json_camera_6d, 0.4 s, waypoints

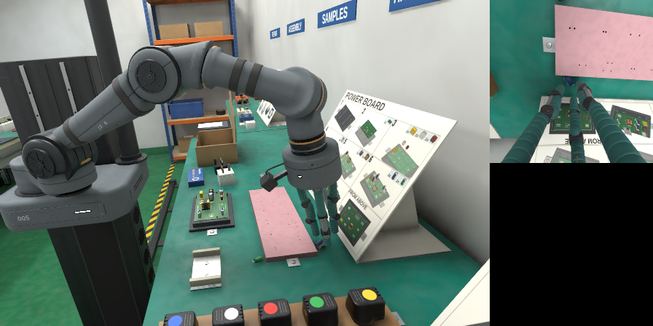R 167 143 603, 27 86 43, -78 -7 62, 30. Base. Camera 396, -7 -93 -36
{"arm": {"position": [0.167, 0.143, 0.603], "rotation": [-0.566, 0.500, -0.656, -0.780, -0.068, 0.622], "gripper": 0.030}, "base": [0.000, 0.000, 0.000]}

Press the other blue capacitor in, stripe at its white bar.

{"arm": {"position": [0.168, 0.155, 0.607], "rotation": [-0.566, 0.500, -0.656, -0.780, -0.067, 0.622], "gripper": 0.030}, "base": [0.000, 0.000, 0.000]}
